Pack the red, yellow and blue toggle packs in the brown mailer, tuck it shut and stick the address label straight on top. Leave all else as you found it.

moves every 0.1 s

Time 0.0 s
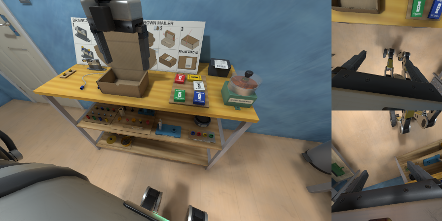C547 R599550253500600500406500534110e617507185 L470534325500600500594500466110e408478289 E520547

hold
B500500503
B500500509
B500500519
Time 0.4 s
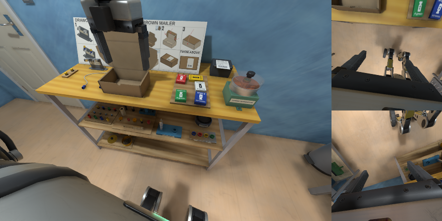C547 R599550254500600500406500534110e617507184 L470534325500600500594500466110e408478290 E520547

B500500529
L499500500 B500500538
R500500501 B500500546
B500500554
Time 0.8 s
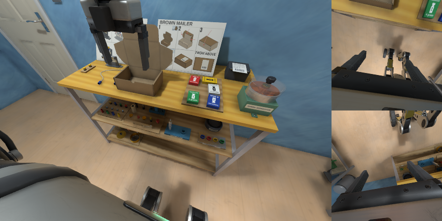C547 R599550254500600500406500534110e617507182 L470534325500600500594500466110e409478291 E520547

B500500561
L499500500 B500500567
R499500500 B500500572
B500500576
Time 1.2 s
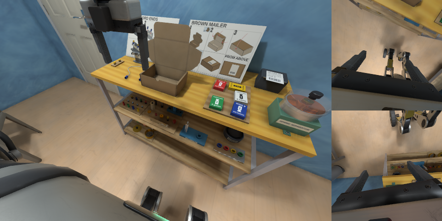C547 R599550254500600500406500534110e616507181 L470534325500600500594500466110e409478292 E520547

B500500579
R500500501 B500500581
B500500582
B500500581
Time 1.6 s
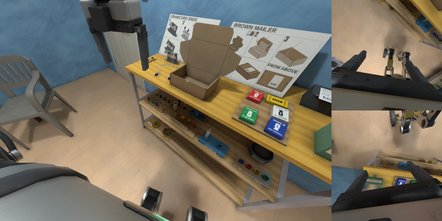C547 R599550254500600500406500534110e616506181 L470534325500600500594500466110e409478292 E520547

B500500579
B500500577
B500500573
B500500568
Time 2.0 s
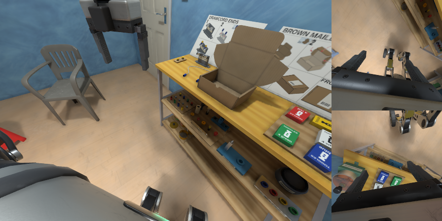C547 R599550254500600500406500534110e616506182 L470534325500600500594500466110e409478291 E520547

B500500562
R500500499 B500500556
B500500548
L501500500 B500500539
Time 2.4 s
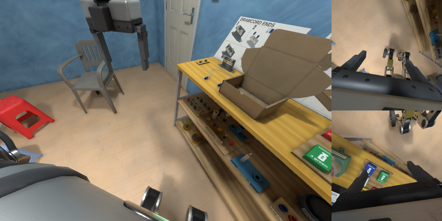C547 R599550254500600500406500534110e617507183 L470534325500600500594500466110e408478291 E520547

B500500530
R501500500 B500500522
B500500512
R500500499 L501500500 B503500507
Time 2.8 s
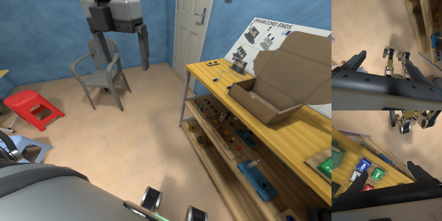C547 R599550254500600500406500534110e617507185 L470534325500600500594500466110e407478289 E520547

R500500499 B512500513
B527501528
L499501502 B541502543
R500501503 B552502555
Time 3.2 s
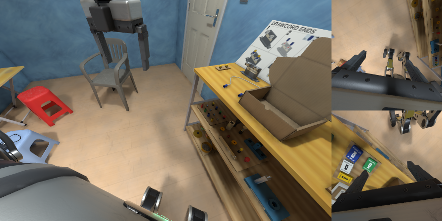C547 R599550254500600500406500534110e616507180 L470534325500600500594500466110e408478289 E520547

R500500502 B557503562
B559503563
B556503560
B550503554
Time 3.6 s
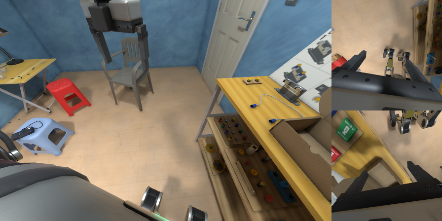C547 R599550254500600500406500534110e615507180 L470534325500600500594500466110e408478288 E520547

B539502543
B526501528
B511500512
R500500497 L501499498 B502500498
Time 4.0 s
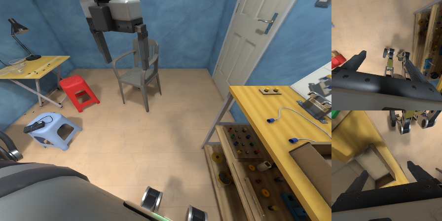C547 R599550254500600500406500534110e617507185 L470534325500600500594500466110e407478289 E520547

B500500487
B503500478
B505500470
L501500501 B507500462
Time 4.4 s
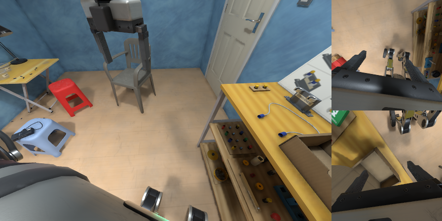C547 R599550253500600500406500534110e618507186 L471534325500600500594500466110e406478288 E520547

B508500453
B509499445
R501500499 B510499439
B511499434
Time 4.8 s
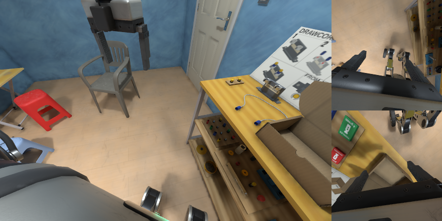C547 R599550253500600500406500534110e618508187 L471534325500600500594500465110e406478287 E520547

B511500428
B512499424
L501500500 B512499421
B513499419
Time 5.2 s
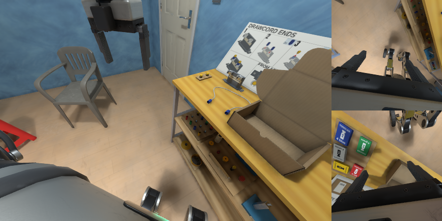C547 R599550253500600500406500534110e618508188 L471534325500600500594500466110e406478286 E520547

B513499418
B513499418
B512499419
B512499421
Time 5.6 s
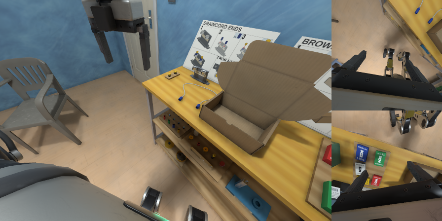C547 R599550253500600500406500534110e618508188 L471534325500600500594500466110e406478286 E520547

B512499425
B511499429
B510500434
B509500440
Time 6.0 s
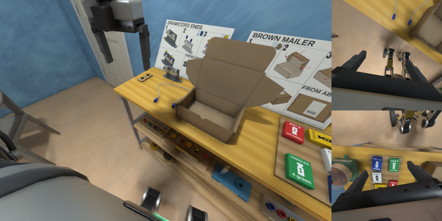C547 R599550253500600500406500534110e618508187 L471534325500600500594500466110e406478287 E520547

L499500500 B508500447
B507499454
R500500500 B506499463
B505500472
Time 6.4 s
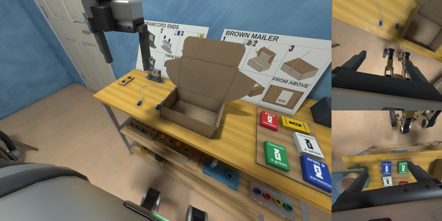C547 R599550253500600500406500534110e618508186 L471534325500600500594500466110e407478288 E520547

L499500500 B503500480
R499500501 B501500489
L499500499
hold
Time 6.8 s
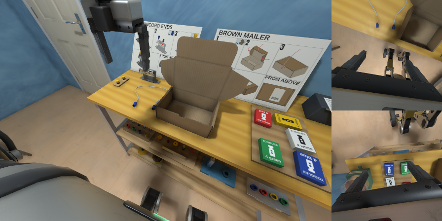C547 R599550253500600500406500534110e617507185 L470534325500600500594500465110e408478290 E520547

hold
hold
hold
E494500
E479500
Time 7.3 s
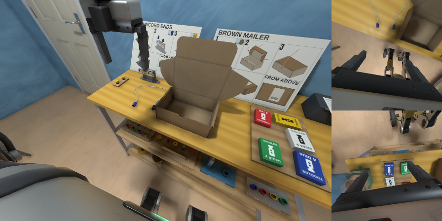C547 R599550255500600500406500533110e618507186 L469534324500600500594500467110e407478288 E519547

E466500
E467500
hold
hold
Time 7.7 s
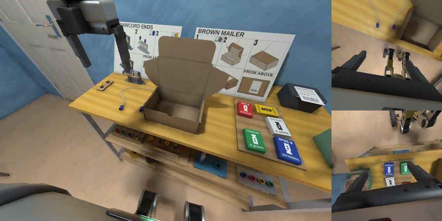C547 R594550267500600500402500521110e622507201 L458534320500600500598500478110e400478277 E512547

hold
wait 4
L499500500
L493499502501500500500
L484498505502500500500
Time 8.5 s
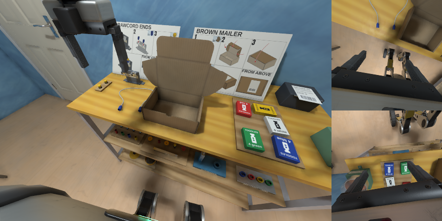C547 R594550267500600500402500521110e622507202 L456534320500600501598500479110e399479276 E512547

L474497508503500500500e486506489
L464496510504500500500e481509484
L456497510505501500500e476515482
L449501509505501501500e472522480
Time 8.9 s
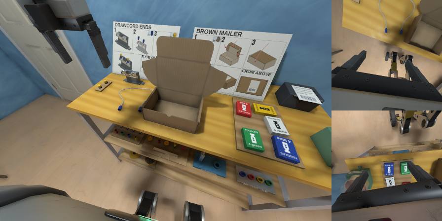C547 R594550267500600500402500521110e622508202 L441533324501600506598501478110e391483270 E512547

L444506507504502501500e471528480
L444512505503504500500e471534480
L446519503502506500500e473539482
L451527501501508500500e476545486
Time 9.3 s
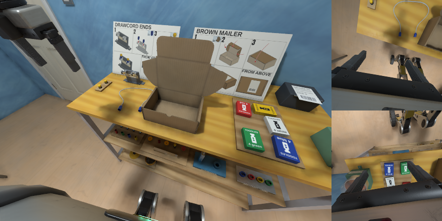C547 R594550267500600500402500521110e622508202 L418537327502599511596501473110e378498261 E512547

L460534500500511500500e481550493
L472539501498514500500e486552499
L483541504498516500500e493550507
L494541506498518500500e498549511
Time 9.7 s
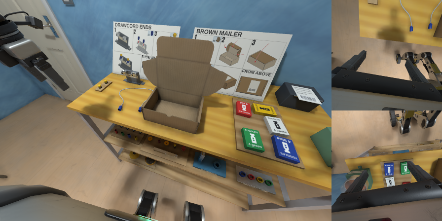C547 R594550267500600500402500521110e622508202 L405553327505599509589500455110e372520260 E512547

L505539508498520500500e503545517
L513535509498521501500e508541520
L519528512499521502500e512535524
L522523512500520503500e514529524
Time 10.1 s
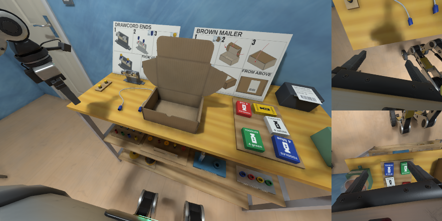C547 R594550267500600500402500521110e622508202 L410568332506600505571499430110e375538269 E512547

L522517512500518503500e514522522
L520512510500516502500
L517508508501512502500
L512505505501508502500
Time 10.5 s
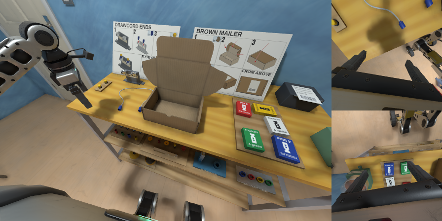C547 R594550267500600500402500521110e622508202 L418574336504600504553501415110e381546277 E512547

L507502503500504501500
L502501501500502500500
hold
hold
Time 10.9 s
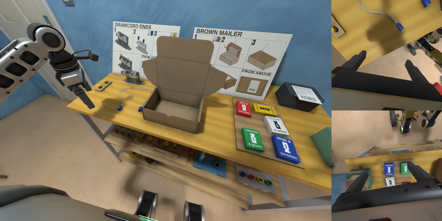C547 R594550267500600500402500521110e622508202 L420575337503600504549502413110e382547278 E512547

hold
hold
R502500502501502501500
R505500506502506502500
R510501511503511504500
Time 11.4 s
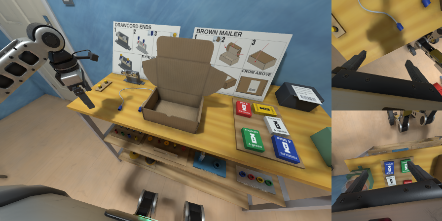C547 R596550269498600502404498527110e623509202 L420575337503600504549502413110e382547278 E512547

R515503515504515506500e505520503
R519505520505520507500e507528506
R522508525505524508500e507531511
R524511529504526510500e506535514
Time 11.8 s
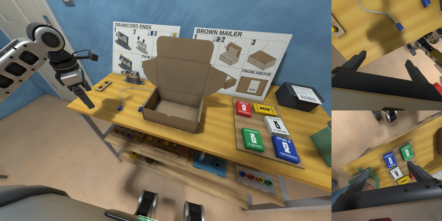C547 R604553279489599511418484555110e625519205 L420574337503600504549502413110e382547278 E512547

R524516532503528512500e506539520
R521521536500530512500e504539527
R517525541497530511500e501533534
R512527546494530510500e498531542
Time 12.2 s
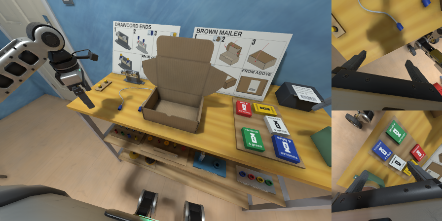C547 R613562295477596517453474584110e627535216 L420574337503600504549502413110e382547279 E512547

R505529548492527509500e494526548
R499528548491525506500e490521550
R493525548490524502500e487513552
R489520546489522498500e484506551
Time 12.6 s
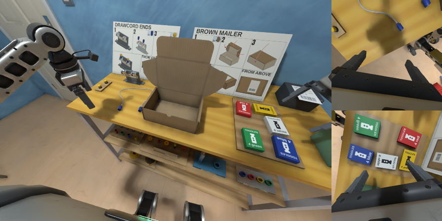C547 R612574315475596511489485598110e623545238 L420575337503600504549502413110e382547278 E512547

R487514543490520495500e482499550 L500500500
R487508539491518493500e481493545
R488503534492516492500e480490540
R490498530494514490500e480488536
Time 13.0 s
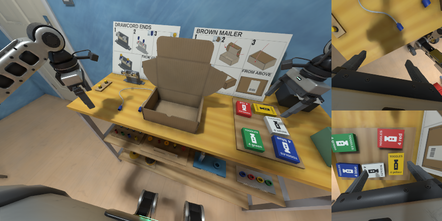C547 R606577331487599503514499599110e614543258 L420575337503600504549502413110e382547278 E512547

R492496525496512490500e482488529
R494495519498510491500e486489521
R496495513499507493500e490491514
R498496508500504496500
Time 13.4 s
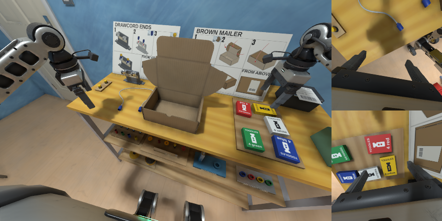C547 R604575338499600500527500596110e608538268 L420574337503600504549502413110e382547278 E512547

R499498503500502498500
hold
hold
R501504500500500500484 L512489506500507498487e506496511
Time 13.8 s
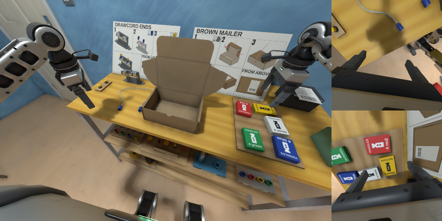C547 R604574339500600500528500596110e607537269 L420574337503600504548502412105e382547279 E512547

R502510500500501500467 L524477513500516496470e513493523
R503517500 L532469518500522495500e519486532
R502521499500502500496 L535467519500524494482e522481534
R501526499 L536465520500525494500e524476533
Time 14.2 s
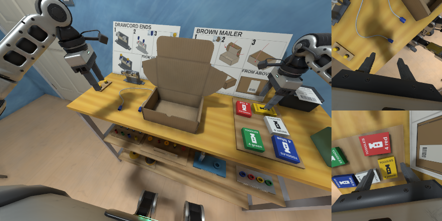C547 R605582338500600500530500595074e607540268 L434561345512599501517499401062e389542291 E512547

R500529500 L537465520500525494483e525472530
R500528500 L537464520500525494500e527470527
R500523500500500501476 L536464519500524494487e528468525
R500513500 L532468517501522494500e528469519
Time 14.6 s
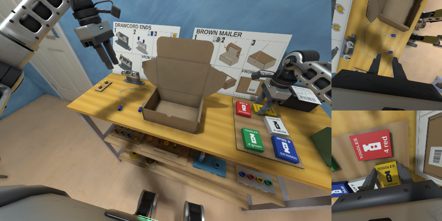C547 R605592339500600500530500595055e607545267 L450546353520598494480498402032e402529303 E512547

R500505500500500500500 L527473515501518495500e525473514
R499493500 L517485510500511497500e516483508
R497478498500500500492
R490465494
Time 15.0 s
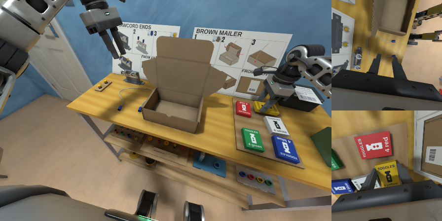C547 R604586338500600500530500595055e607543267 L455540356523597491467499406032e409521307 E512547

R482464489
R471472483e509487493
R462481477e511486490
R454487473499501500500e510484490
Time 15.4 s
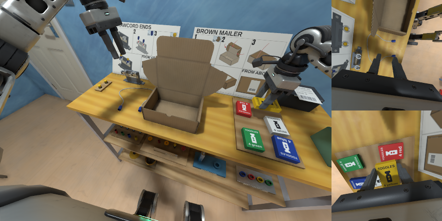C547 R590575330500600501530499595055e611538263 L455540356523597492467500406032e408521307 E512547

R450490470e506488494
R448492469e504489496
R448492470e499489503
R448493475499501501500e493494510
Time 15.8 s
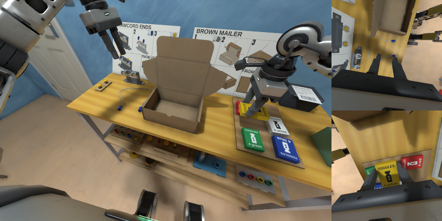C547 R568571317500600500531500595055e613532262 L455540356523597492467500406032e408521307 E512547

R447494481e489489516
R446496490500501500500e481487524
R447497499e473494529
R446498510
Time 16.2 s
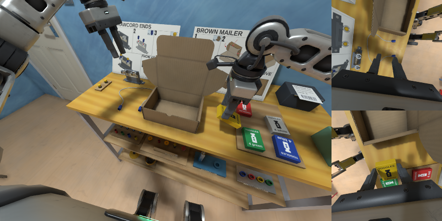C547 R545569314501600500532500595047e605529272 L455540356523597492467500406032e409521307 E512547

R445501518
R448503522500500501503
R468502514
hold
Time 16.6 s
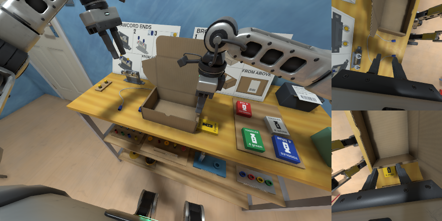C547 R528570321500600500532500595050e589528284 L455540356523597492467500406032e409521307 E512547

hold
hold
hold
R510504496500501500510
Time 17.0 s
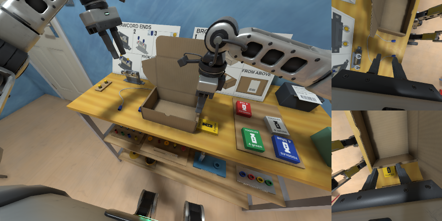C547 R529570321500600500532500595060e589529284 L455540356523597492467500406032e408521307 E512547

R521509491500501500521
R527515489500502500500
R526519490500502500503
R518526493
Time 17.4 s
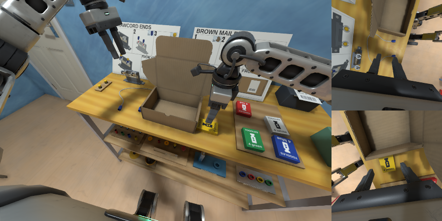C547 R539577316500600500535500594074e598532278 L455540356523597492467500406032e408521307 E512547

R510532496
R504534498
R501532499
R500527500
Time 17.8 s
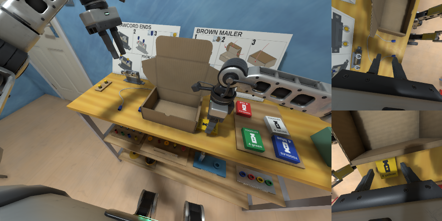C547 R541591315500600500535500594074e600539275 L455540356523597492467500406032e408521307 E512547

R500520500500500500475
R500511500
hold
hold
R500499500
